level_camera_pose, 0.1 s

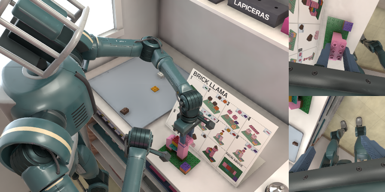R -30 906 585, -6 96 26, -8 26 -96, 110. L 155 966 730, 1 100 -1, -74 0 -68, 30. Base. Camera 1120, -1 71 71, 100 1 0
R493726396494596526492526404110 L539741433501600499426500432030 B500500500

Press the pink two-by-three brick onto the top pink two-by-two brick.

L539741433501600500426500432044
